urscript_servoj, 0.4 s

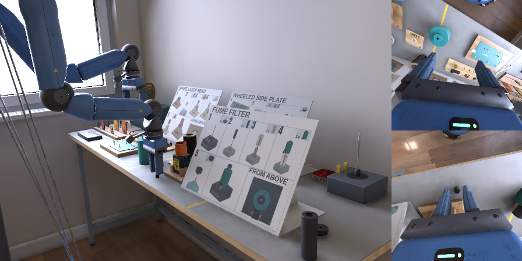R joints 14 -5 85 0 -80 1, 385 -292 791, 0 0 -100, 26 97 0, 30. L joints -32 25 82 0 -107 32, 506 -53 991, 0 0 -100, 0 100 0, 94. Torso joints 803. Base. Camera -408 -1196 1208, 73 65 -23, 65 -76 -5
servoj([0.2478, -0.0846, 1.4917, 0.0034, -1.4048, 0.0158]) # right
rq_move(173) # right
servoj([-0.5632, 0.4427, 1.4279, -0.0002, -1.8705, 0.5631]) # left
rq_move(0) # left
set_torso([0.803])
set_base([0.000, 0.000, 0.0000])

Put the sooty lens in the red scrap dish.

servoj([0.2495, -0.0707, 1.4497, 0.0032, -1.3770, 0.1795]) # right
servoj([-0.5632, 0.4433, 1.4267, -0.0001, -1.8700, 0.5631]) # left
